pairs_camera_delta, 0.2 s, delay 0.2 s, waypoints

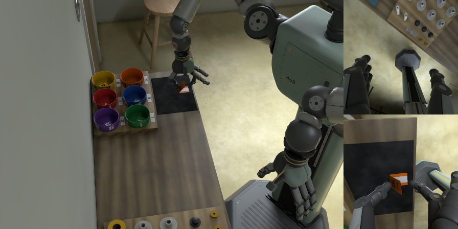R 53 -130 1893, 7 67 74, 98 -17 6, 39, tips 0 -31 145, 23 102 129, 0 26 146, -23 98 133. L 291 201 1152, 0 67 74, -65 -57 51, 126, tips 0 76 145, 23 -74 147, 0 -74 147, -23 -74 147. Base. Camera 2172, 0 -67 -74

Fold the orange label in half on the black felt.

R: position x=+6 y=+9 z=+12 rotation rx=+0.1 ry=+0.4 rz=-0.4 grip=-6 thumb thumb_x=+0 thumb_y=+3 thumb_z=+0 index index_x=+0 index_y=+1 index_z=+0 middle middle_x=+0 middle_y=-3 middle_z=+0 ring ring_x=+0 ring_y=+5 ring_z=-4 | L: position x=-1 y=+0 z=+0 | base forward=-1 left=+0 turn_left=+0.0
